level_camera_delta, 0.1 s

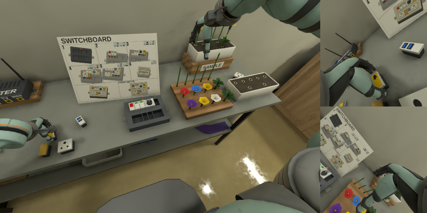R 135 227 410, 0 100 0, -30 0 95, 81, tips 13 -10 103, 18 89 104, 3 90 105. L -430 516 236, -1 100 0, 56 0 -83, 56, tips 13 -5 105, 18 -74 106, 3 -74 105. Base. Camera 553, 3 80 59, 100 -4 0

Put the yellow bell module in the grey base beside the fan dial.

R500500500500500500500 L500506500500500500492t500496500i500502500m500502500 B500500500
